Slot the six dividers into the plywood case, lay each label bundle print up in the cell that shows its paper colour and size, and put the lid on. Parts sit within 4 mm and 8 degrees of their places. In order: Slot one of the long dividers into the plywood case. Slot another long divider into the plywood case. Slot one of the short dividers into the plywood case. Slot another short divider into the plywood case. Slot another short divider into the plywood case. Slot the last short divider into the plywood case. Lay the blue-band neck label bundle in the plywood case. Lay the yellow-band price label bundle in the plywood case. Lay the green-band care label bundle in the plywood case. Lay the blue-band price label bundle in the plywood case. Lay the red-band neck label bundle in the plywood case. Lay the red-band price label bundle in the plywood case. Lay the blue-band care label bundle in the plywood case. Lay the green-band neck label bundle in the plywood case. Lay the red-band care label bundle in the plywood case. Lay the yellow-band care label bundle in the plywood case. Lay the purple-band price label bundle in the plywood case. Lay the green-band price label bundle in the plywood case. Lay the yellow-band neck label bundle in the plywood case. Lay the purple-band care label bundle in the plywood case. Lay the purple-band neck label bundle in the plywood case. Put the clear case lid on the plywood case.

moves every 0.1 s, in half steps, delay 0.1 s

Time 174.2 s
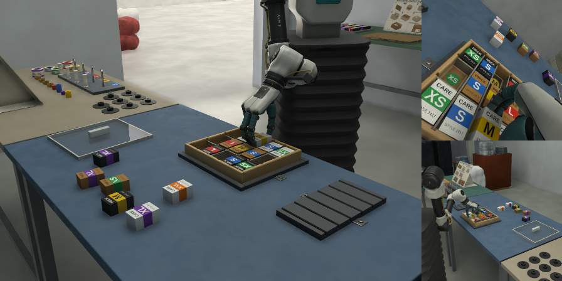C523 R533615530499600501421500439055t515512624i524582625m507582626r490543556l478542551e561589621

hold
Rt501512499i499495500m500494499
R503492501t500504500i500498500m500498500
R503490501t500499500i500501500m500501500
R503484501t500497500i500503500m500503500
R501474502t500495500i500505500m500505500
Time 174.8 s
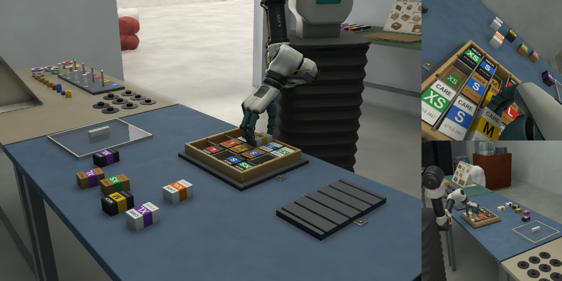C523 R533614529499600501421500439058t516510625i524583625m507583626r490543556l478542551e561589621

R501464502t499493500i500507500m500508500r500498503l501498503
R503460501t499495500i500505500m500505500r500497504l500499503
R503462501r500499505l500499504
R503474501r500499503l500499502
Rl501497504
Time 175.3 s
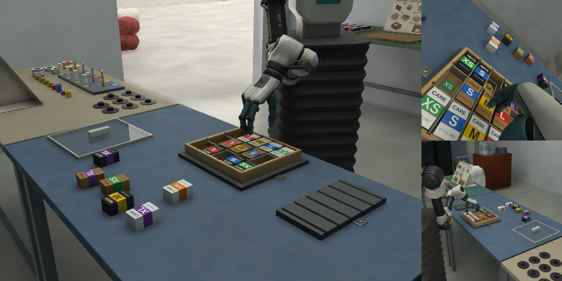C523 R532606529499600501421499439071t515504625i524590625m507590626r490541560l478541555e561588618

Rr500500502l501498503
Rr500500502l501499504
Rt500501500r500500502l500500502
Rr500500502 B502497504
Rr500500502 B507487515
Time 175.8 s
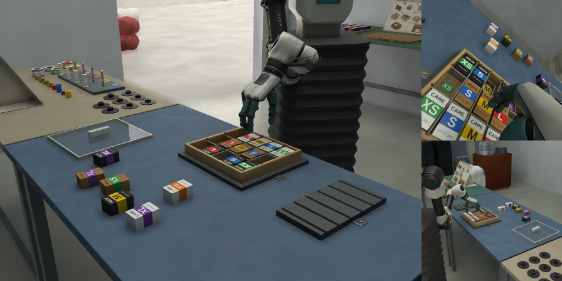C523 R532606529499600501421500439071t515504625i524590625m507590626r490540563l479539559e561588618

Rr500500502 B514473530
B521461544
R488504492502500499500 B526453553
B528451556
B525454552
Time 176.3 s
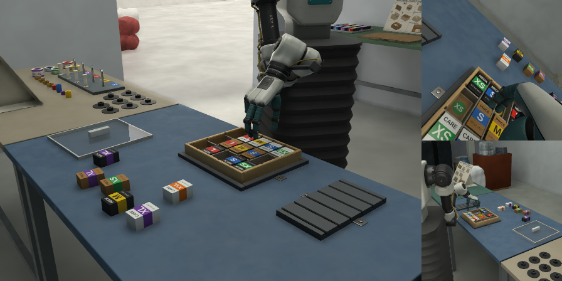C523 R534605513498600501429499429070t515504625i524590625m507590626r490540566l478538559e551588604

B521461545
B515473532
B507487515
hold
hold
